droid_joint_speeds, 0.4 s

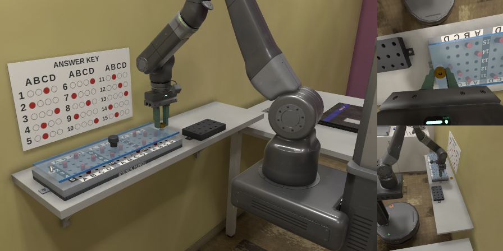R joints -10 40 93 0 47 -165, 535 22 72, 0 0 -100, 8 100 0, 27. Torso joints 487. Base. Camera -270 814 498, 61 -71 -36, -76 -65 1

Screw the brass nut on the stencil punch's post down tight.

[0.00, 0.01, 0.00, 0.00, -0.01, 1.73, 0.86, 0.000, 0.000, 0.000, 0.000]
